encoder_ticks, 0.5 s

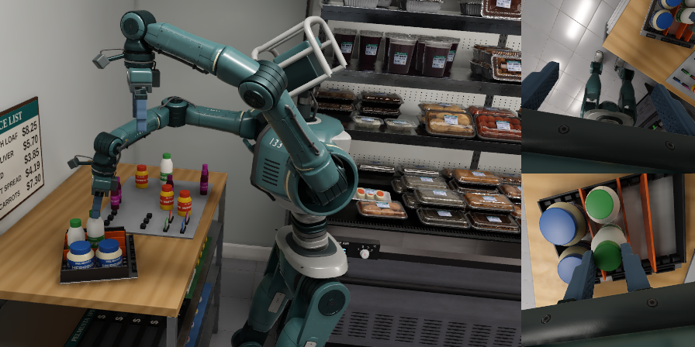R joints 96 28 -103 77 -91 74 -129, 586 -150 167, 19 0 -98, -2 -100 0, 30. L joints 145 11 -127 55 -35 105 -146, 481 124 520, 0 0 -100, 0 -100 0, 110. Torso joints 474. Base. Camera 573 1338 850, -29 -89 -35, -96 28 7
3138,2364,879,2921,1011,2894,575,30,3694,2173,600,2679,1648,3248,384,110,474,0,0,2048

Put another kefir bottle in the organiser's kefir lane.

3107,2359,866,2914,984,2861,581,40,3694,2173,600,2680,1649,3248,384,110,474,0,0,2048
